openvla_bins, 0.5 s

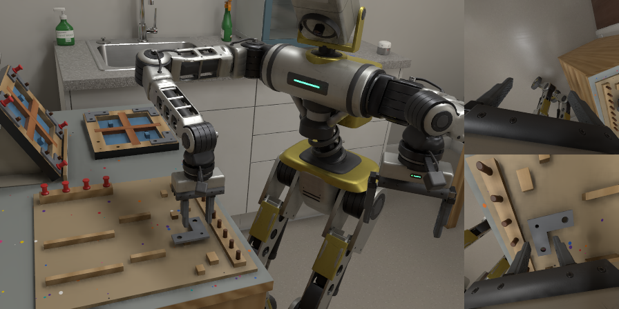R -81 150 1096, -6 89 45, -93 11 -34, 45. L 303 121 843, -5 89 45, -95 -18 24, 110. Base. Camera 671, 6 -89 -45

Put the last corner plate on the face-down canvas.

127 134 131 128 128 128 11 128 128 128 128 128 128 255 128 128 128
